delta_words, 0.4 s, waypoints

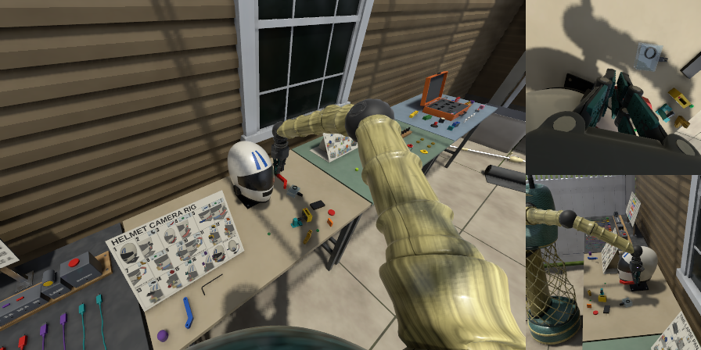R 87 699 883, 0 100 0, 69 0 -72, 7. Base. Head -15 40. Camera 1684, 0 64 77, 100 0 0

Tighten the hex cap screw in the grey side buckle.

R right 4 near 11 cw 48 close 6 B500500500
